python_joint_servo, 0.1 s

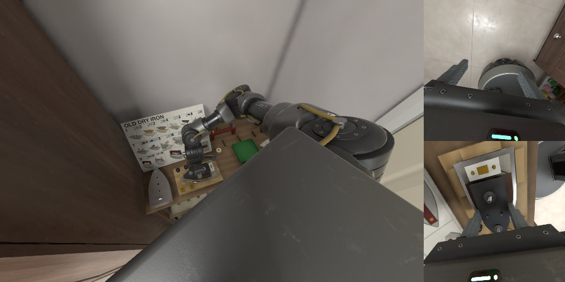R joints 61 28 -105 96 -64 -28 85, 409 -201 852, 0 0 -100, -94 34 0, 58. L joints 0 4 129 38 3 -41 118, -57 451 570, 0 0 -100, 93 -36 0, 110. Torso joints 924. Base. Head -40 55. Camera 107 -47 1609, 44 -37 -82, -64 -77 0
right.servo_j([1.071, 0.493, -1.830, 1.679, -1.108, -0.489, 1.478])
right.gripper.move(0.058)
left.servo_j([-0.004, 0.066, 2.247, 0.655, 0.048, -0.710, 2.062])
left.gripper.move(0.110)
torso.move(0.924)
base.move(0.000, 0.000, 0.000)
head.move(-0.697, 0.959)

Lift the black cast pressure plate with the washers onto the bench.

right.servo_j([1.122, 0.503, -1.827, 1.755, -1.165, -0.471, 1.554])
right.gripper.move(0.046)
left.servo_j([-0.005, 0.067, 2.248, 0.651, 0.047, -0.708, 2.062])
